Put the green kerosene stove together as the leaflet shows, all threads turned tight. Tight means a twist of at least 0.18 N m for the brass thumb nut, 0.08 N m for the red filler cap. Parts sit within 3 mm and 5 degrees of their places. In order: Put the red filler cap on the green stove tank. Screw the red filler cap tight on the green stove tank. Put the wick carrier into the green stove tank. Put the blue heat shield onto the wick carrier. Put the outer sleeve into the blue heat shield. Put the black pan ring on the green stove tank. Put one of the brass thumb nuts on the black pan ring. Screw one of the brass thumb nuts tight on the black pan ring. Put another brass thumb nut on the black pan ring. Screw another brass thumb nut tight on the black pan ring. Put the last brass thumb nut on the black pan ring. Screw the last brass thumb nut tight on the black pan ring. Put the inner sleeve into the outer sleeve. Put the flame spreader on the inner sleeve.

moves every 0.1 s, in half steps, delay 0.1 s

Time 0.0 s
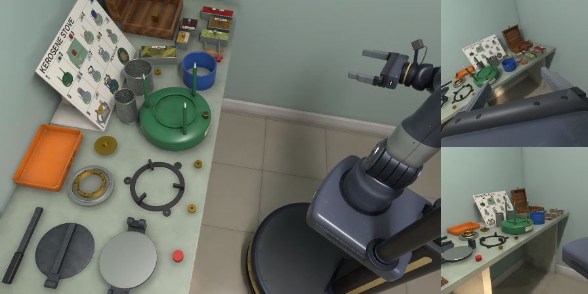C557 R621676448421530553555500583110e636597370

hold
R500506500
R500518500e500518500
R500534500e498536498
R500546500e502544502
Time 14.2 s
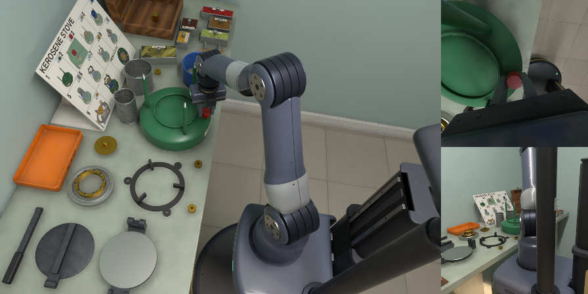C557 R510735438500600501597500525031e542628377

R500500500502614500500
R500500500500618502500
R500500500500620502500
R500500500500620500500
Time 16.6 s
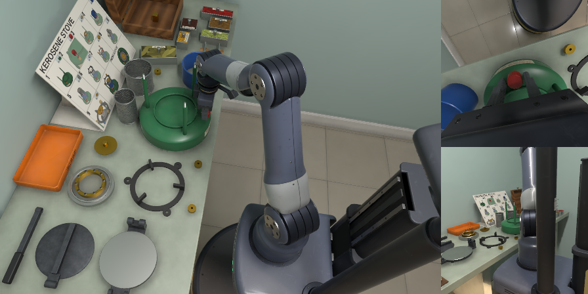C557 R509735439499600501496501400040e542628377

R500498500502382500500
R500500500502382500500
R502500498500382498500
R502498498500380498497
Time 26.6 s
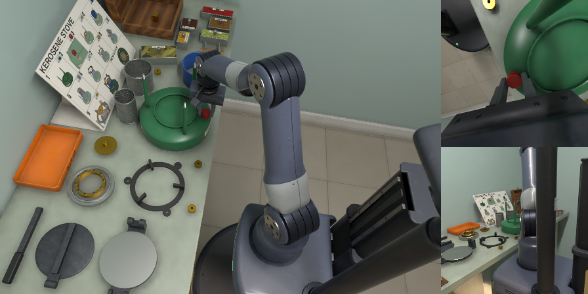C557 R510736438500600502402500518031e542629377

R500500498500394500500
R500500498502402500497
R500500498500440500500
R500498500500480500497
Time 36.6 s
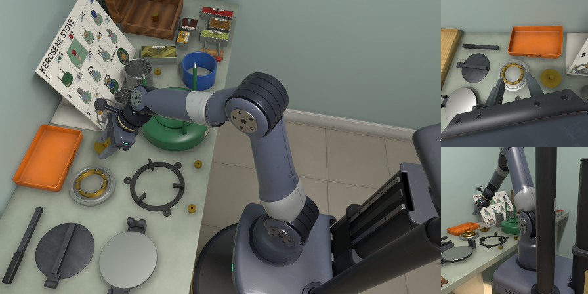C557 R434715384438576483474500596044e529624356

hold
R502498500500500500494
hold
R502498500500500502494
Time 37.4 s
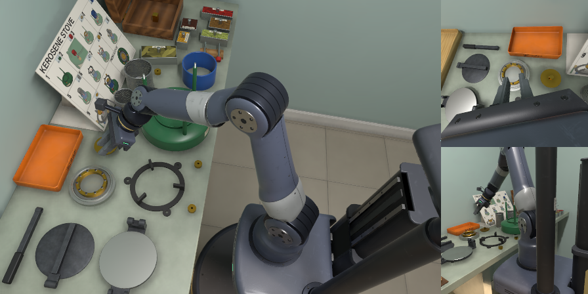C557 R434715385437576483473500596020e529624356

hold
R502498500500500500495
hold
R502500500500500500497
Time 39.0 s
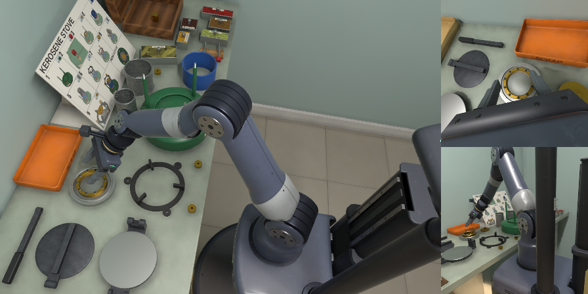C557 R421736375439575476463500593069e513635360

R502522498500500500532
hold
R502500500
hold
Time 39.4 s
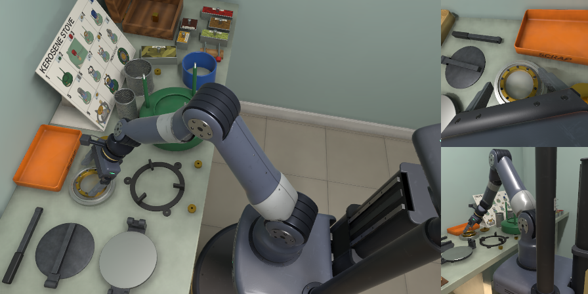C557 R421742374439575476463500593105e509639361

R502500500500500502496
R500506500
R500520502502500500492
R500528502
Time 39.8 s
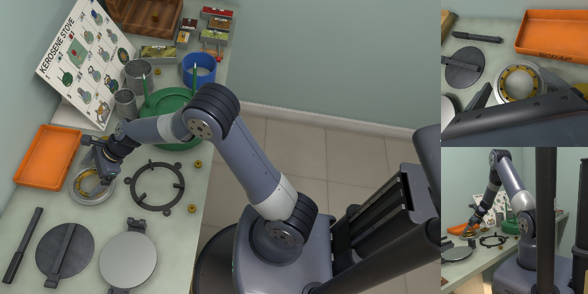C557 R420743374438575476463500593106e509639362

R500530500500500502493
R502524500
R502510500500500500492
hold
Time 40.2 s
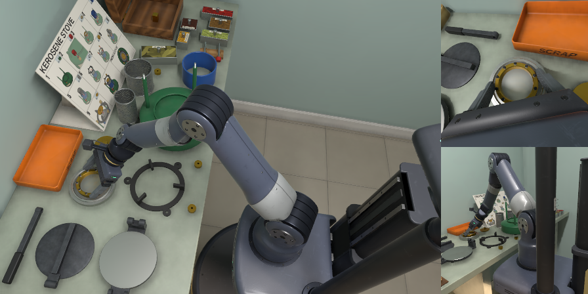C557 R420749374438574476463499593092e506642363

hold
hold
R502490500
R504472501
R512442504500502500500
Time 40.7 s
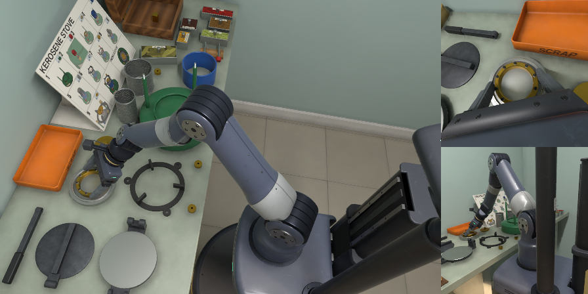C557 R420749375438575476463499593091e506642363

R521416510500506500500
R530402515500508498500
R539402521500510498500
R547408532500510500500
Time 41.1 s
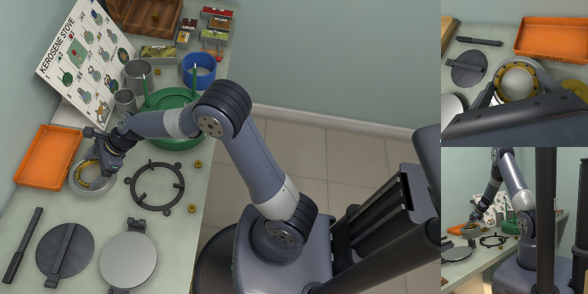C557 R424733376438575479466499594091e516633359

R553414545500510500500
R559428559500512498500
R563440569500512498500
R562450575500510500500
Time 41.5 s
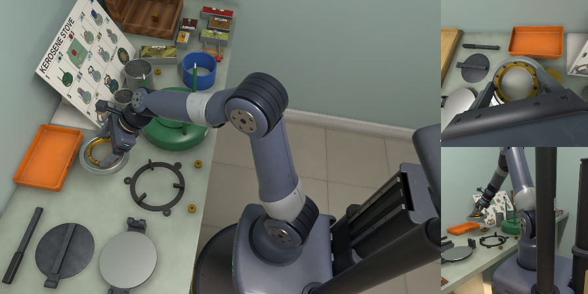C557 R436714386437576484475499597091e531624356

R564450580502510500500
R566450580502512500500
R564452578500512500500
R564452578500510500500
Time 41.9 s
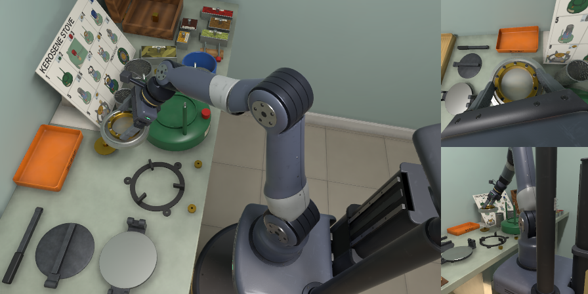C557 R450704403436576490483498598091e541620357

R566452578502510500500
R564452576502512500500
R566452578500512500500
R564458578500510500500
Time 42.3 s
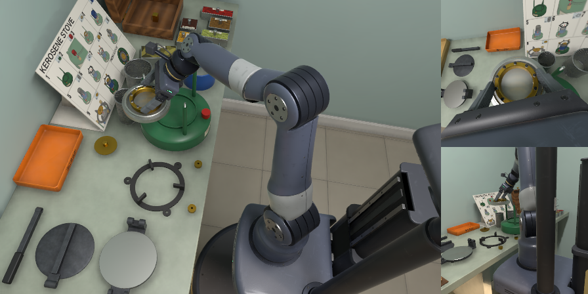C557 R464693420435576496491498600091e548619358

R564466578500512500500
R555492570500514502500
R545522556502512502500
R527548533502510502500
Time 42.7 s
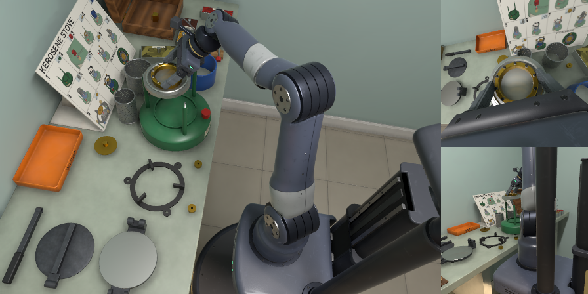C557 R478687436435576501500499600091e551620362

R515564517500510500500
R505568507500508500500
R502568502500506502500
R500570500500506502500
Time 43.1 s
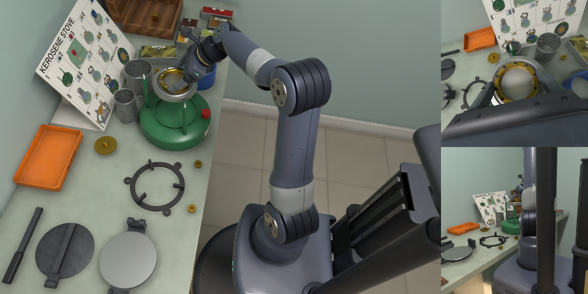C557 R482700441434575506507498600091e550622367

R500570498500508500500
R500568498502508500500
R502564500502506502500
R502550500500504502500
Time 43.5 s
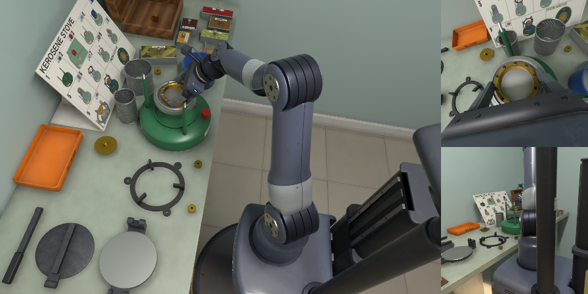C557 R482716442434575510512498599091e548625373

R502534498
R500516498500502500500
hold
hold
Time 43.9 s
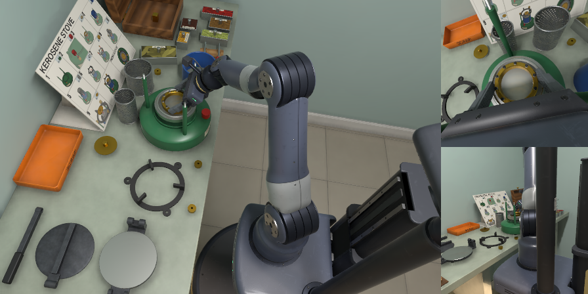C557 R482724442434574511515498599091e546627376

hold
R500506498500500498500
R500514498
R500518498498498498500
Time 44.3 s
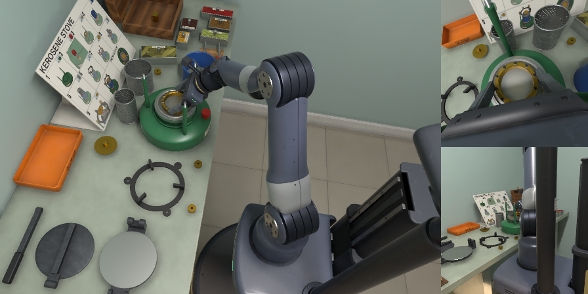C557 R482726442434575511515498599091e546627377

R502520498
R502518498
R500514498
R500506500
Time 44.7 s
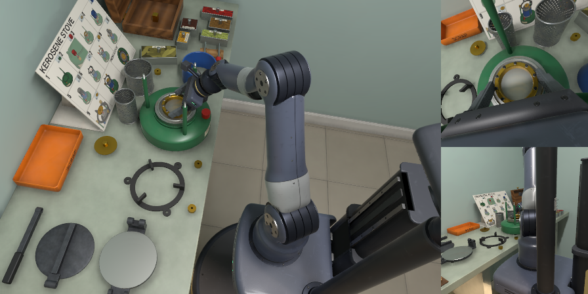C557 R482730442435575510514499599091e545629379

hold
hold
hold
R500500498500500500515
hold
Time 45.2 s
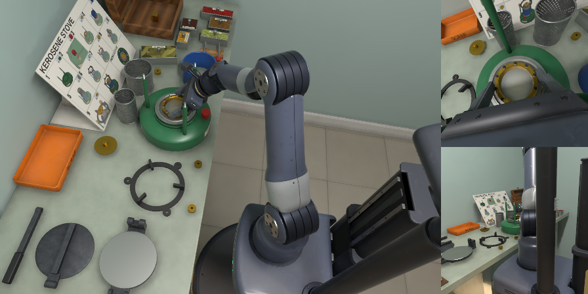C557 R482731442435575510514499599091e545629380

hold
hold
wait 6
R500488498500502500500
R500472500500506498493
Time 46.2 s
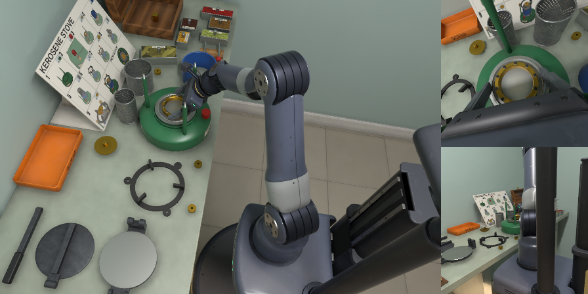C557 R482731442435575510514499599106e545629380

R502448500498510498500
R502426500499512496493
R502408500499514496500
R502398502497516495493
